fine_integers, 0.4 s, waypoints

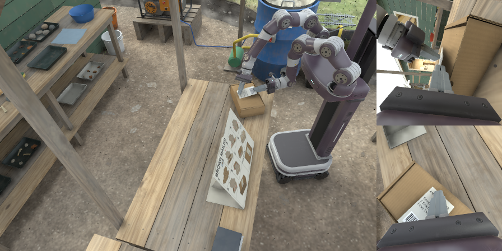R 559 -17 96, 32 47 -82, 83 -56 0, 0. L 455 -24 94, 99 7 -14, -14 -1 -99, 0. Base. Camera 904 1224 1288, 1 -65 -76, -99 9 -8
55861,-1692,9597,-24437,-12908,-7619,0,45469,-2351,9416,-13436,12532,-10929,21,0,0,0

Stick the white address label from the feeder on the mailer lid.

55775,-1487,8485,-24415,-12909,-7675,0,45399,-2473,9807,-13521,12567,-10905,1322,-2,-12,-2
